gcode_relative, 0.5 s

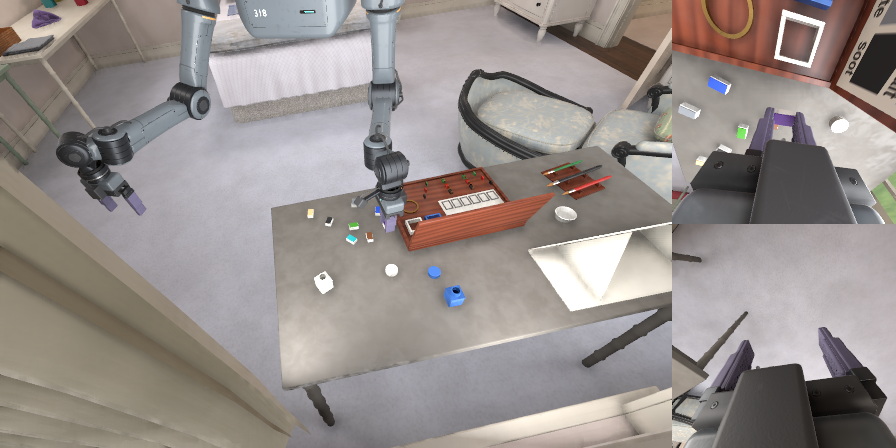R 519 -439 167, 0 0 -100, 0 -100 0, 94. L 378 321 72, 0 -1 -100, 88 47 0, 29. Base. Camera 992 375 789, -62 -22 -75, -23 97 -9

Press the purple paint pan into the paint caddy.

T2 G91 G1 X-49.4 Y110.6 Z4.9 A0.3 B0.2 C-1.3 S18.9
